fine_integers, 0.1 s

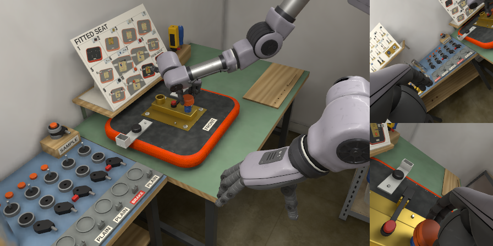R 445 -404 144, 0 -1 -100, -79 -61 0, 43, tips 11 16 124, 23 73 125, 5 76 126, -12 43 56, -28 40 51. L 475 324 404, 6 6 -100, -74 67 0, 96, tips 15 12 123, 26 -105 124, 5 -106 125, -16 -106 122, -40 -102 103. Base. Camera 677 680 893, -16 -77 -62, -97 22 -3
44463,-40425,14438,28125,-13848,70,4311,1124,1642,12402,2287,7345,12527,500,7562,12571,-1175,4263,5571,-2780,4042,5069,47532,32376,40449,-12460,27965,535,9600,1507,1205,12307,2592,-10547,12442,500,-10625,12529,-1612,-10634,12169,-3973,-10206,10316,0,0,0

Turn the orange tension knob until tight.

44293,-40101,14153,28041,-14176,-15,4341,1015,1638,12403,2285,7423,12530,500,7665,12572,-1160,4226,5604,-2749,4008,5091,47484,32461,40458,-12459,27967,548,9600,1500,1194,12310,2591,-10540,12445,500,-10616,12531,-1612,-10632,12169,-3972,-10201,10319,28,1,0
